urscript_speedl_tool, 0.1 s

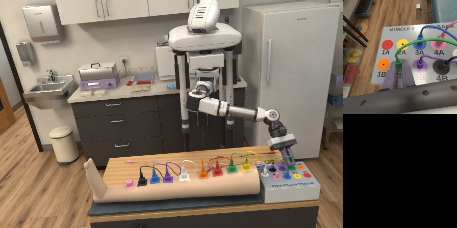R 454 752 1022, 20 68 -70, -97 1 -26, 11. Base. Camera 1712, -4 42 91, 100 9 0

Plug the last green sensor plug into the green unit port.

speedl(in_tool([0.000, 0.000, 0.000, 0.00, 0.00, 0.00]), a=5)
rq_move(255)
set_base([0.000, 0.000, 0.00])
